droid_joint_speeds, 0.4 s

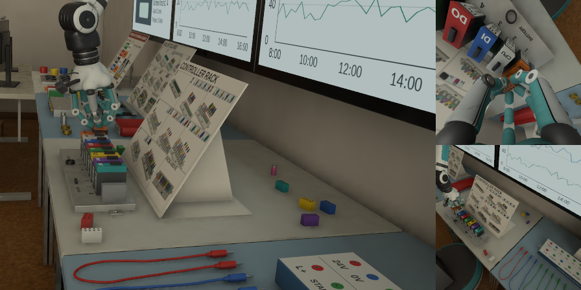R joints -29 78 135 3 -47 -53, 265 105 883, 23 9 -97, 16 98 13, 17, tips 0 -11 146, 18 -5 145, 11 14 145, -11 18 145, -15 -8 144. Torso joints 983. Base. Camera 124 -1185 1160, 32 92 -24, 95 -31 9

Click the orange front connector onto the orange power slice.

[-0.01, 0.04, -0.04, 0.00, 0.00, 0.01, 0.99, 0.000, 0.010, -0.008, -0.011, 0.004, -0.011, -0.009, -0.008, -0.009, 0.007, -0.011, -0.014, 0.008, 0.010, -0.008, -0.001, 0.000, 0.000, 0.000]
